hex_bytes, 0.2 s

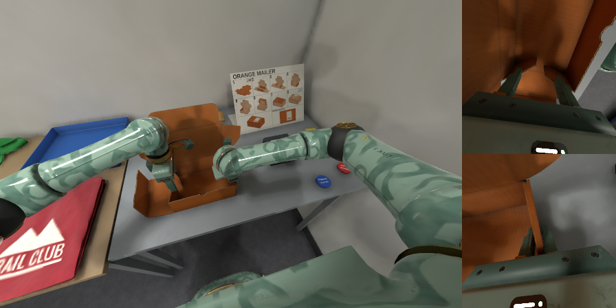R -6 519 349, -1 90 44, 95 -12 28, 16. L -201 460 285, -1 100 1, 25 1 -97, 67. Base. Head -16 49. Camera 550, 0 76 65, 100 0 0

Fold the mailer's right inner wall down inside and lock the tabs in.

8027EA7F48D97FE85CF548027FC7E880080080060D800802803800800
